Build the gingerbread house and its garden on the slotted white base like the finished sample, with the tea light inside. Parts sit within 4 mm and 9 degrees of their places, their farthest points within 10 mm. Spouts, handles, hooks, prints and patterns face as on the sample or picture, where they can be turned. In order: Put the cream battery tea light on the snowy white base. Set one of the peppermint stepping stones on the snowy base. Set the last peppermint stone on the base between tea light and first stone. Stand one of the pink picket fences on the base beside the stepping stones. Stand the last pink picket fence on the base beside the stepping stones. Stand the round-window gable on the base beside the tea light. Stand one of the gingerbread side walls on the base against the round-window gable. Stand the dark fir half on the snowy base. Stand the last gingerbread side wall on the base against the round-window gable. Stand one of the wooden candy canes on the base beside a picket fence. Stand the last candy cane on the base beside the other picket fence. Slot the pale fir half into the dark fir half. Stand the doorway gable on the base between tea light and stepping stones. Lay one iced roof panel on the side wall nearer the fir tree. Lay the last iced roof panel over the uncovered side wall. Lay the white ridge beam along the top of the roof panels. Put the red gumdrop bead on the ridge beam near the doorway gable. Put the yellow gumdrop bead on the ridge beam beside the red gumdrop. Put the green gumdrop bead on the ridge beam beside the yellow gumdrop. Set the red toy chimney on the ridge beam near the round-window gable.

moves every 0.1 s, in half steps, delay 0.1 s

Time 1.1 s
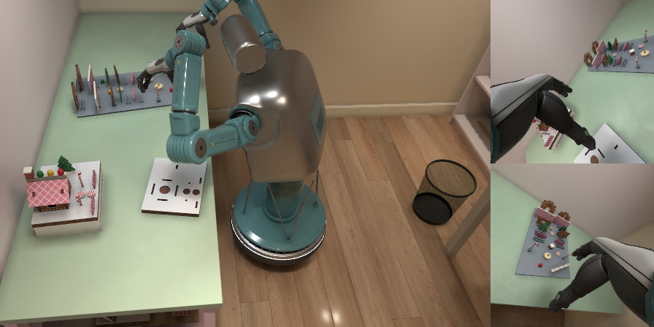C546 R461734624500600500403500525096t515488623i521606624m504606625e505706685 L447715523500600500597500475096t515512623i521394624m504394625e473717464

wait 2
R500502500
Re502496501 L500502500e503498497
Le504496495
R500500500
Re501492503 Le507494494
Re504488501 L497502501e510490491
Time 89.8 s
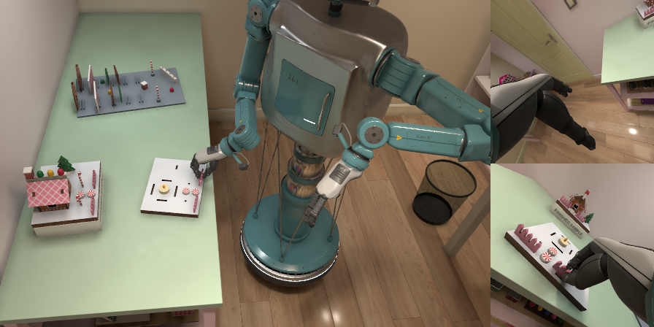C546 R478781495478597500403478494001t515537624i521554625m504553625e514744571 L562715416500600500567500574096t515512623i521394624m504394625e652663427

R501502498501500496500
R498502499501500492500
R494500500500500485500
R491502501499500476500
R487504501498500471500
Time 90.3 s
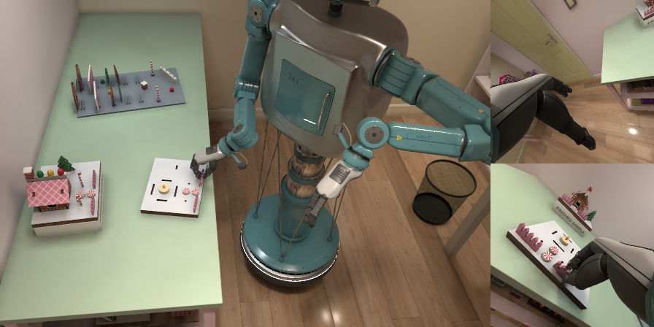C546 R478781495484599500402484494001t515537624i521554625m504553625e514744570 L562715416500600500567500574096t515512623i521394624m504394625e652663427

R487504501498500473500
R491504501500500483500
hold
hold
hold
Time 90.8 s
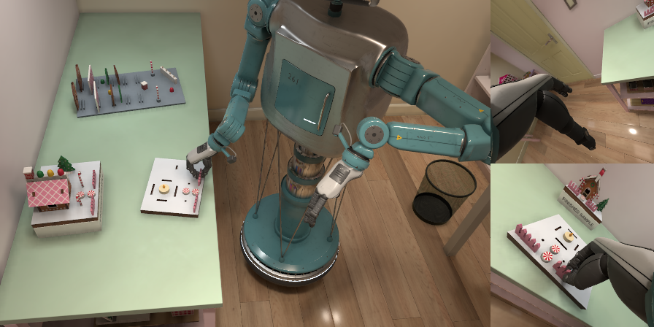C546 R477781495501600499400501494001t515537624i521554625m504552625e512744570 L562715416500600500567500574096t515512623i521394624m504394625e652663427

R500502500
R500496500
R498494499498500499500
R498492499
hold
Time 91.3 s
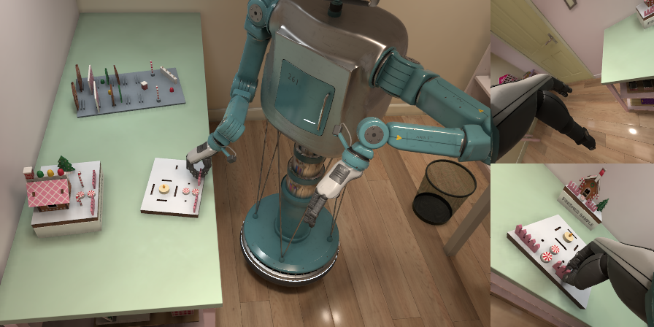C546 R477781495502600498400502494001t515537624i521554625m504553625e512744570 L562715416500600500567500574096t515512623i521394624m504394625e652663427

hold
hold
R504502501502500507500e497498501
R506502500501502513500e499500502
R506500500502502518500
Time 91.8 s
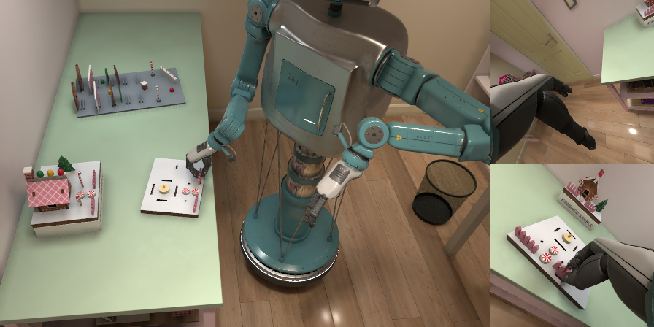C546 R477780495500600499400500494001t515537624i521554625m504553625e511744570 L562715416500600500567500574096t515512623i521394624m504394625e652663427

R506500500502500516500
R508500501502500516500
R508502501502500516500
R506502500502500516500
R506502500500500515500
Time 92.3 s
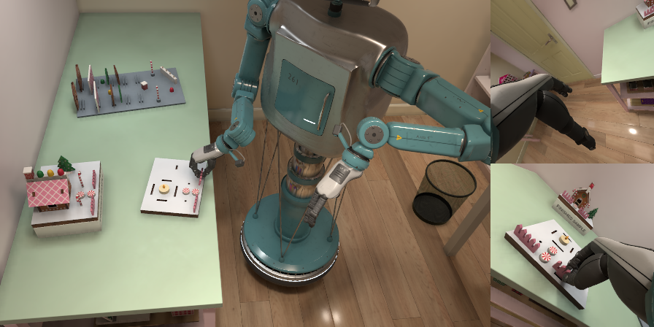C546 R478780496485599501401485495001t515537624i521554625m504553625e513744570 L562715416500600500567500574096t515512623i521394624m504394625e652663427

R504502500
R502504501
R500504500
R500504500
hold
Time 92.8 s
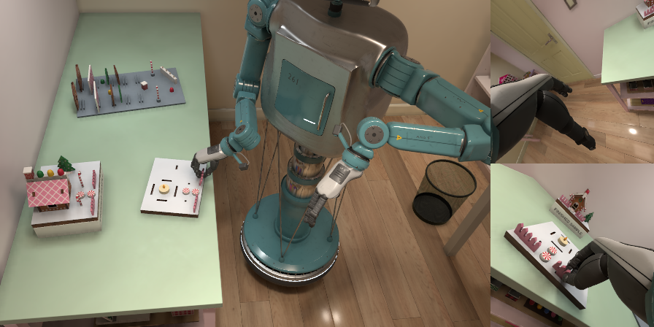C546 R479781496478598501403478495001t515537624i521554625m504553625e514744570 L562715416500600500567500574096t515512623i521394624m504394625e652663427

R503502499
R502502501499500497500
R500502500499500491500
R494502500500500483500
R489502500501500477500
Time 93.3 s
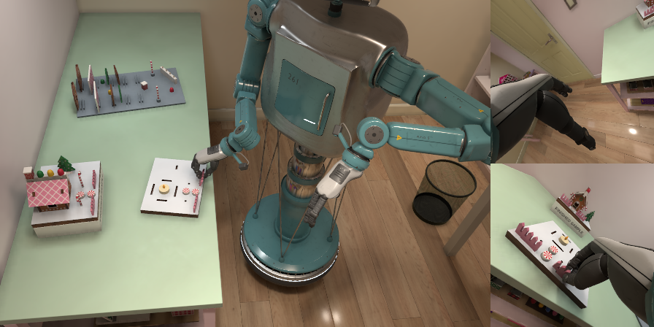C546 R479781496480598500402480495001t515537624i521554625m504553625e514744570 L562715416500600500567500574096t515512623i521394624m504394625e652663427

R488504502500500472500
R488504502498500473500
R491504501498500482500
hold
hold
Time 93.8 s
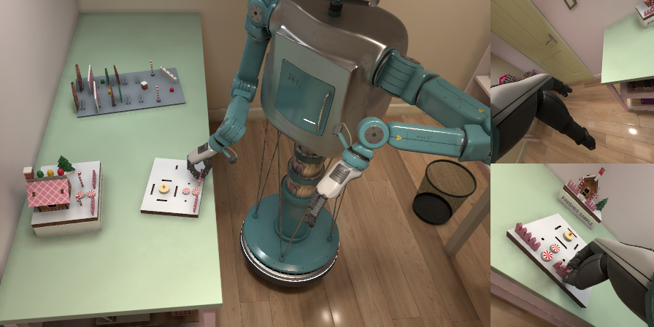C546 R477782496502600499400502495001t515537624i521554625m504552625e512744570 L562715416500600500567500574096t515512623i521394624m504394625e652663427

R502502501
hold
R500504500501500498500t500519492i499487495m500493497
R498510499504498495500t503531485i498480490m500489495
R496514499505498493500t504535482i498477488m501488494
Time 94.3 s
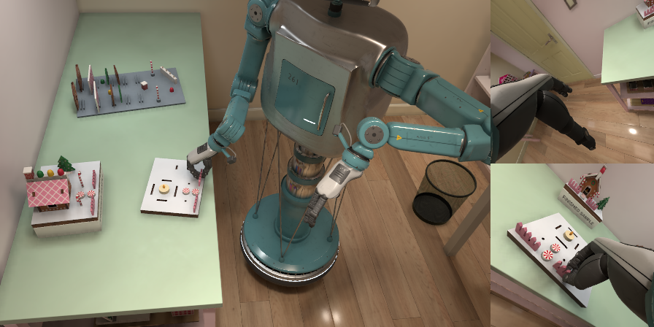C546 R477782496503600499400503495000t515537624i521554625m504552625e512744569 L562715416500600500567500574096t515512623i521394624m504394625e652663427

R499514497t504534482i497476488m501487493
R501512498501500498500i497478488
R503512499i497477488m500486492
Rm503489494
hold
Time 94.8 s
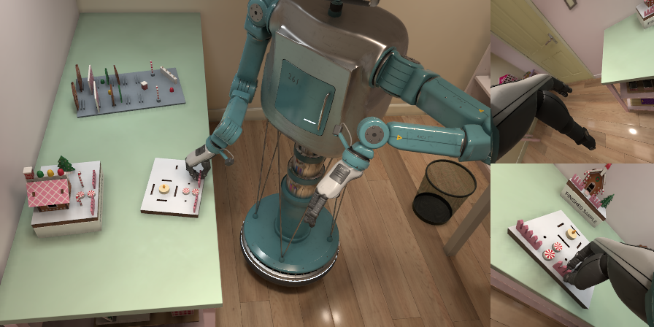C546 R477784495505600501400506494000t514538624i521553625m502552625e511743568 L562715416500600500567500574096t515512623i521394624m504394625e652663427

Rm501487494
hold
hold
R502506501t502519493i499488495m502494497
R502502501502500501500t501500500i500500501m501500500
R502502501t500499500i500501500m500501500
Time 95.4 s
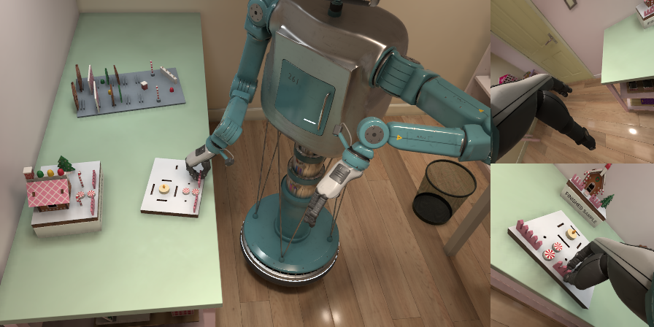C546 R477784495505600501400505494000t514538624i521553625m501552625e511744568 L562715416500600500567500574096t515512623i521394624m504394625e652663427

Rt500499499i500501499m500501499
Rt500499499i500502499m500502499
Rt500498500i500503500m500503500
Rt500492501i500509500m499511500
Rt501492501m501510500
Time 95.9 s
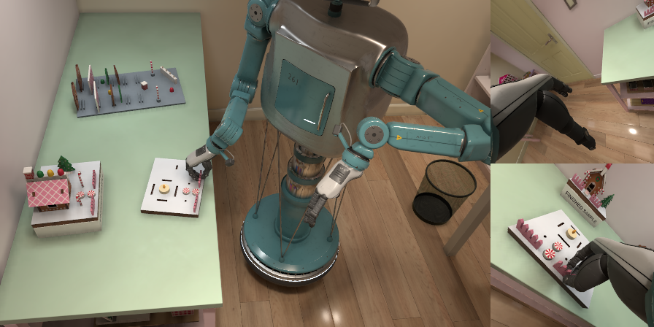C546 R477784495505600502400505494005t514535623i521556625m501555625e511744568 L562715416500600500567500574096t515512623i521394624m504394625e652663427

Rt501495500
Rt501499500m502503500
Rm502501500
hold
hold
